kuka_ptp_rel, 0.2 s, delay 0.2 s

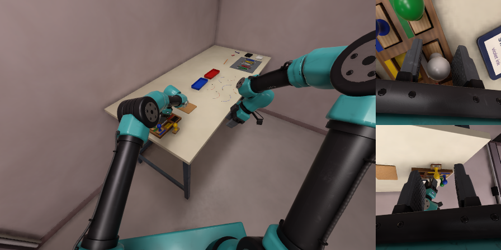R joints 5 23 108 13 42 -90, 554 -288 181, 14 47 -87, -96 27 0, 43. L joints -19 71 61 -42 80 -35, 761 84 49, -13 47 -87, 96 27 0, 43. Camera 50 -10 703, 69 -8 -72, -12 -99 0

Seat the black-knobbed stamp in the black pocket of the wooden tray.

L: PTP_REL {A1 -0.46, A2 -1.65, A3 1.06, A4 -0.68, A5 -0.04, A6 -2.15}
